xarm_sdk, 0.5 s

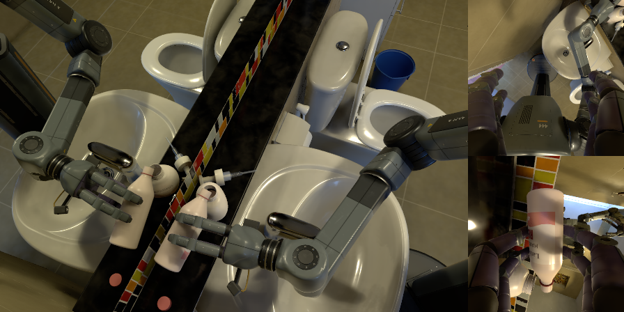R 693 -407 122, 74 -64 -22, 31 3 95, 54, tips 22 -36 175, 22 37 176, -22 36 175, -22 -37 175. L 367 -52 523, 0 0 -100, 0 -100 0, 151, tips 22 88 176, 22 -88 176, -22 -88 176, -22 88 176. Camera 647 -156 856, -14 -46 -88, -93 37 -4
right.set_servo_cartesian([692.7, -407.4, 122.0, 102.8, 12.8, 51.9])
right.set_gripper_position(301)
right.move_thumb(22.1, -36.1, 175.3)
right.move_index(22.1, 36.7, 175.6)
right.move_middle(-22.1, 36.1, 175.3)
right.move_ring(-22.1, -36.7, 175.2)
left.set_servo_cartesian([367.3, -51.8, 522.7, 180.0, 0.0, 0.0])
left.set_gripper_position(850)
left.move_thumb(22.1, 87.6, 175.9)
left.move_index(22.1, -87.6, 175.9)
left.move_middle(-22.1, -87.6, 175.9)
left.move_ring(-22.1, 87.7, 175.9)

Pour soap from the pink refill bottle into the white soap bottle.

right.set_servo_cartesian([692.9, -407.5, 125.8, 102.6, 11.0, 51.8])
right.set_gripper_position(220)
right.move_thumb(22.1, -18.1, 170.4)
right.move_index(22.1, 10.8, 168.6)
right.move_middle(-22.1, 11.3, 168.4)
right.move_ring(-22.1, -11.7, 168.2)
left.set_servo_cartesian([366.7, -51.7, 522.8, 180.0, 0.0, 0.0])
